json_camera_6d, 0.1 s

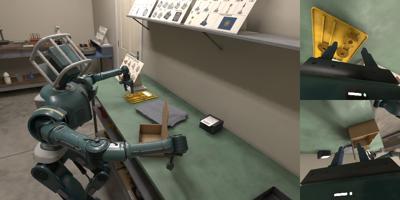R 92 233 925, -9 31 95, -99 -8 -7, 40. L -188 -81 1727, 11 83 55, -73 -31 61, 74. Base. Camera 781, 4 -89 -45
{"right": {"position": [0.092, 0.233, 0.925], "rotation": [-0.052, 0.948, -0.314, -0.995, -0.077, -0.069], "gripper": 0.040}, "left": {"position": [-0.188, -0.081, 1.727], "rotation": [-0.670, 0.468, -0.576, -0.734, -0.307, 0.605], "gripper": 0.074}, "base": [0.000, 0.000, 0.000]}

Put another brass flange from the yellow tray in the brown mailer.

{"right": {"position": [0.092, 0.233, 0.926], "rotation": [-0.052, 0.948, -0.314, -0.995, -0.077, -0.069], "gripper": 0.040}, "left": {"position": [-0.186, -0.073, 1.732], "rotation": [-0.470, 0.509, -0.721, -0.881, -0.223, 0.417], "gripper": 0.074}, "base": [0.000, 0.000, 0.000]}
